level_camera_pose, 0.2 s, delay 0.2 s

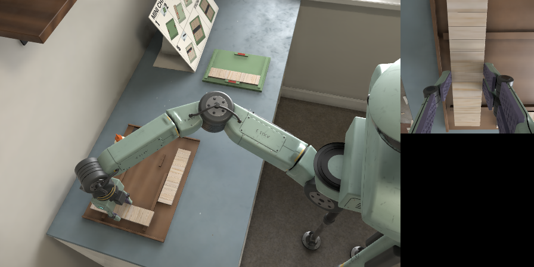R -337 979 354, 0 100 0, 31 0 95, 47. Base. Camera 1031, -7 84 53, 100 8 0
R416745338500600500531500595047 B500500500

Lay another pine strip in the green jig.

R428741352500600500531500595043
